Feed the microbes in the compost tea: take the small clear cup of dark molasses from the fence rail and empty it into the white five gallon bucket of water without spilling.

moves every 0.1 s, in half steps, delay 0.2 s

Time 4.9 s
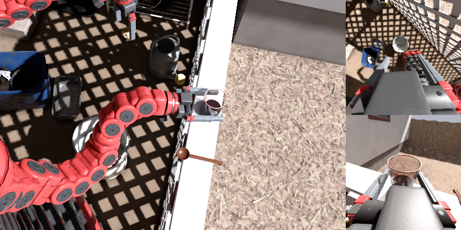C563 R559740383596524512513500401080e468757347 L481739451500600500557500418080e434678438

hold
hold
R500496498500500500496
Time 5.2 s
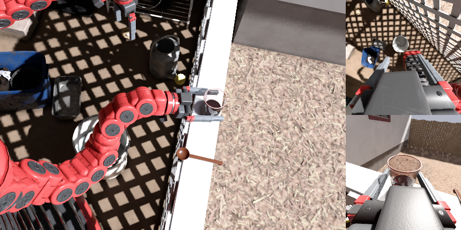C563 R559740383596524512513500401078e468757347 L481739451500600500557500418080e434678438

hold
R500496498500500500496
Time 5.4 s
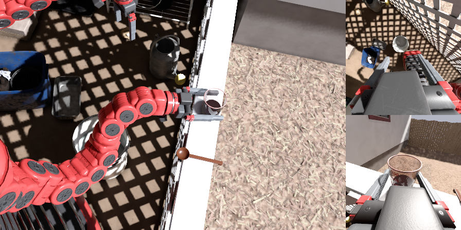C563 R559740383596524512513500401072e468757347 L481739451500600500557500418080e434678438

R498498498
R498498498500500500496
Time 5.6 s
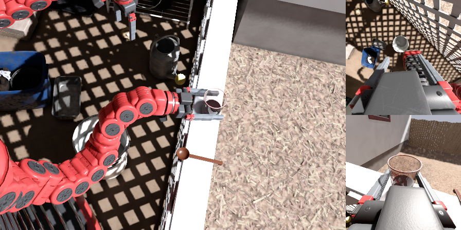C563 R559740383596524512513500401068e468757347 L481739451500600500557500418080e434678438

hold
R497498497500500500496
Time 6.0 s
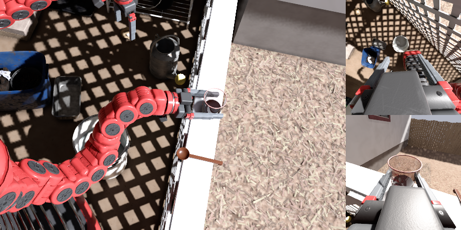C563 R559740383596524512513500401062e468757347 L481739451500600500557500418080e434678438

R500494498
R496482499
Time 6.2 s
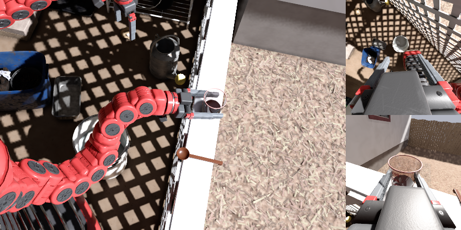C563 R558740383596524512513500401062e468757347 L481739451500600500557500418080e434678438

R491464504
R474448514500498500500
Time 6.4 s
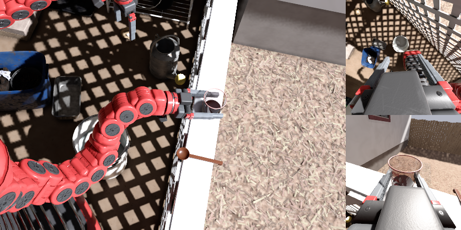C563 R559740383596524512513501401062e468757348 L481739451500600500557500418080e434678438

R454444526500494500500
R426458545500488500500
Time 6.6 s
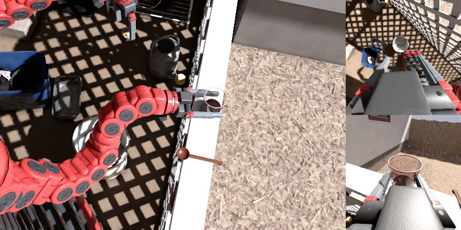C563 R558736384596524513513501401062e468754349 L481739451500600500557500418080e434678438

R403478562500480500500
R390506571500472500500
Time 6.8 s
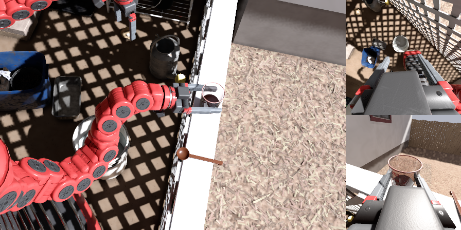C563 R553731386596524515515501401062e467752351 L481739451500600500557500418080e434678438

R388528571500466500500
R390550571498462500500
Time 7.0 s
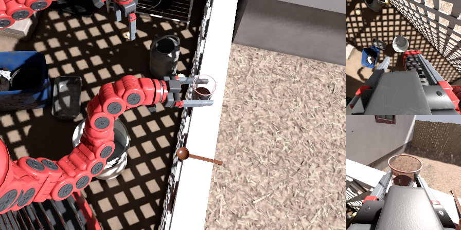C563 R544730392595524521522501402062e461753352 L481739451500600500557500418080e434678438

R393560566500460500500
R397570563500458500500
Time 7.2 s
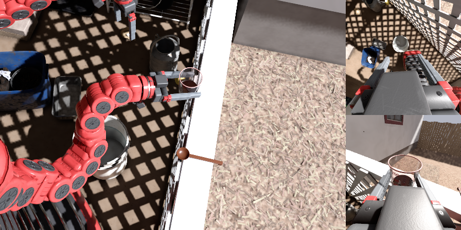C563 R534733399592524531532501405062e455757351 L481739451500600500557500418080e434678438

R398578559500458500500
R400582558500458500500
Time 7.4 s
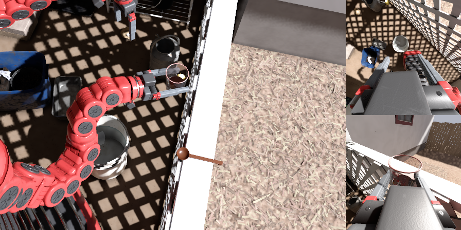C563 R525739405587524542544500410062e450762347 L481739451500600500557500418080e434678438

R402586556500460500500
R405590553500460500500
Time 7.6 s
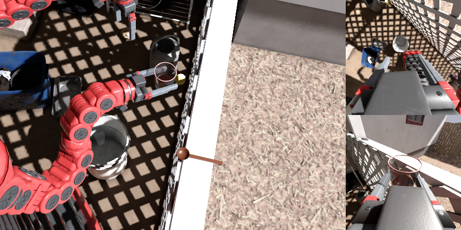C563 R516746410581524553555500416062e445767343 L481739451500600500557500418080e434678438

R405590551500460500500
R406594547500460500500
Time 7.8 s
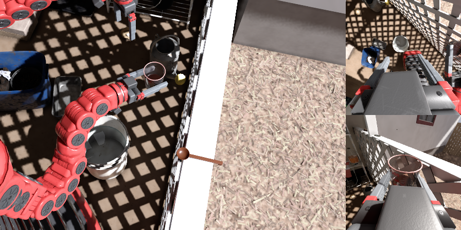C563 R507753416574524562564500423062e440772339 L481739451500600500557500418080e434678438

R407596545500462500500
R409602544500464502500
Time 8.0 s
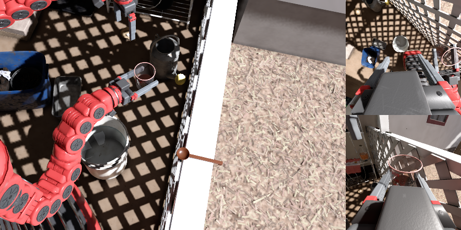C563 R499762421567524571573500432062e437776334 L481739451500600500557500418080e434678438

R409602542500464502500
R410600540500466502500
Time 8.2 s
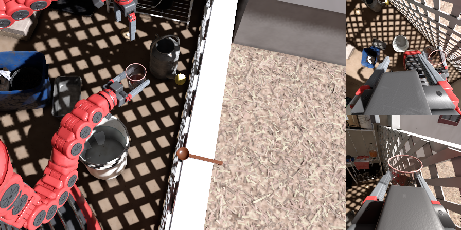C563 R491770425558524578580499440062e434780331 L481739451500600500557500418080e434678438

R410602538500466500500
R412602537500468500500
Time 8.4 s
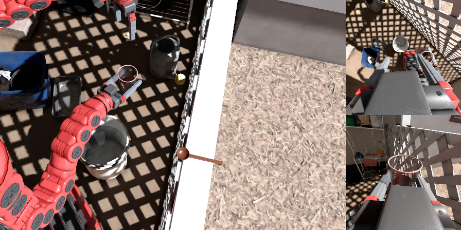C563 R483779429550524583586500449062e433783328 L481739451500600500557500418080e434678438

R414604537500470500500
R415604535498472500500
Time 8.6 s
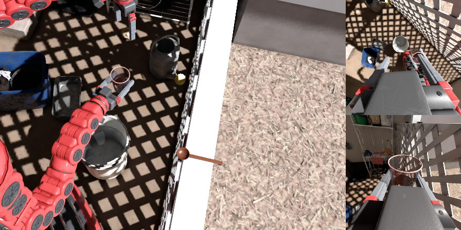C563 R476788433541523588591500458062e432786326 L481739451500600500557500418080e434678438

R415604533498474502500
R415604533498476502500
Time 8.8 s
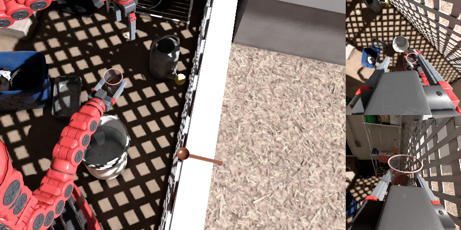C563 R468797437534523591594500466062e432788327 L481739451500600500557500418080e434678438

R417604532498478500500
R417604532498480500500
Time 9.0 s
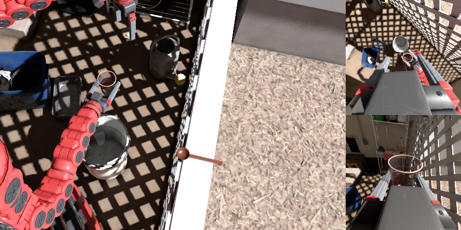C563 R461807440526524594596500473062e431791328 L481739451500600500557500418080e434678438

R419606532498484500500
R419602532498486500500
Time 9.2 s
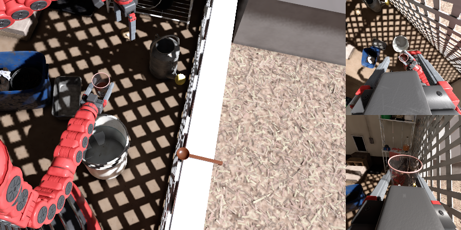C563 R453816444520523595598500479062e429793331 L481739451500600500557500418080e434678438

R419598532498488500500
R427586524496492501500
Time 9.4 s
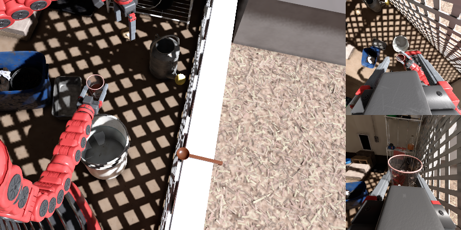C563 R447825447516523596599500484062e426795336 L481739451500600500557500418080e434678438

R437570520
R458540513
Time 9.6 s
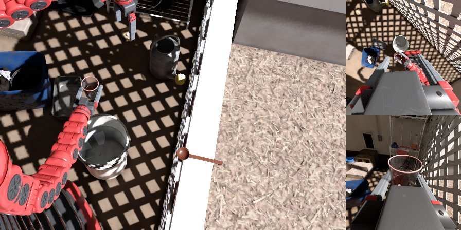C563 R440834451513522597599500487062e423795342 L481739451500600500557500418080e434678438

R478520503
R494502499498498500500
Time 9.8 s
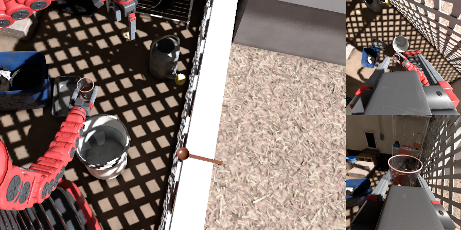C563 R434840453512523597599500488062e421794347 L481739451500600500557500418080e434678438

hold
hold
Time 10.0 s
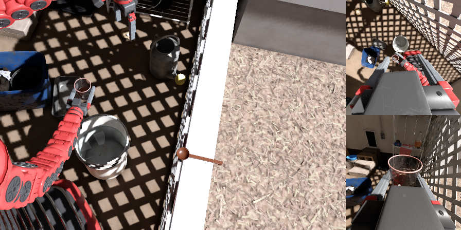C563 R433841453512524596599500488062e421794348 L481739451500600500557500418080e434678438

hold
R498500498 L500500498
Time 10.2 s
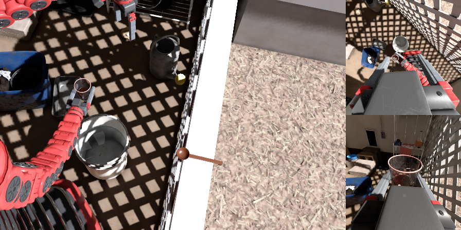C563 R433842453511524596599500488062e421794347 L481739451500600500557500418080e434678438

R498508498e501508506 L499506496e502504500
R500516498e503518503 L499516496e502512500
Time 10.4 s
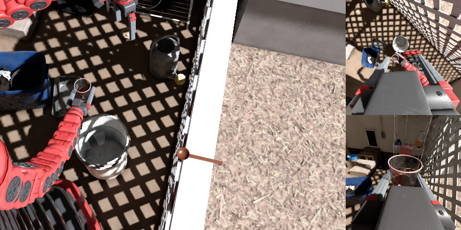C563 R433842453511524596599500488062e421794348 L481739451500600500557500418080e434678438

R499526496e500528502 L497524497e502524500
R498526500 L497532497
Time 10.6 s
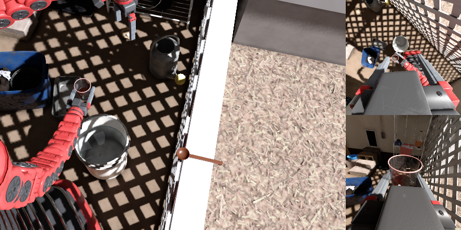C563 R433843453511524596599500489062e421796348 L481740451500600500557500418080e434679438

R502522508e498524519 L499540496e502540500
R506512519e498536517 L499548496e504548499
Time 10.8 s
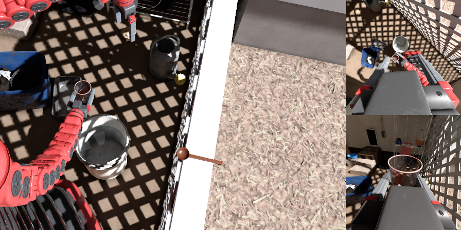C563 R432849451510526596599501490062e422799347 L481743451500600500557500418080e434682438

R508540510e499558506 L500558498e504558499
R502556500e501560504 L500558498e502558500
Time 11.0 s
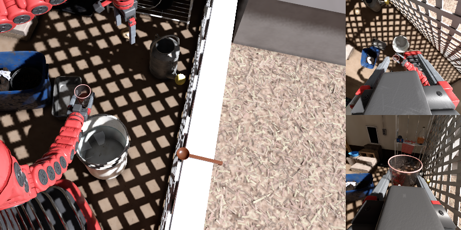C563 R432850452510525596599500489062e422801349 L481747451500600500557500418080e434686438

R500554498e503556503 L499556496e502556500
R497552497e502554502 L497552497e502556500
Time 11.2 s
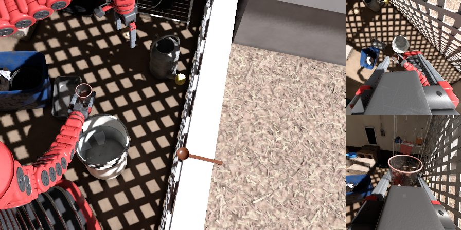C563 R433855453512525596599500488062e421807350 L481753451500600500557500418080e434691438

R499548496e502554500 L497548497e504552499
R499548496e502552502 L500548498e504550501
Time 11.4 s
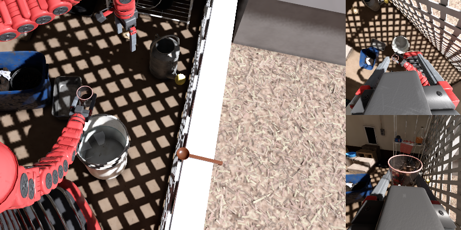C563 R433861453511524596599500488062e421812350 L481758451500600500557500418080e434696438

R500544498e500548502 L499546496e504548499
R500544498e503548503 L499546496e504548499
